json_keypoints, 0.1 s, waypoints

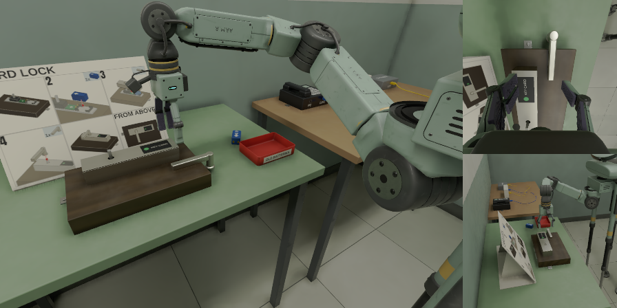R 678 226 958, -1 0 -100, -100 9 1, 80. Base. Camera 142 445 1239, 68 -52 -53, -60 -80 2
{"arm": {"points": [678.9, 226.3, 1078.1, 727.9, 221.2, 957.8, 628.2, 230.3, 958.4]}, "base": [0.0, 0.0, 0.000]}

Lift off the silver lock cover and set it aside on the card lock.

{"arm": {"points": [700.4, 274.5, 1076.1, 750.0, 269.3, 956.0, 650.3, 278.2, 956.2]}, "base": [0.6, 0.3, 0.000]}
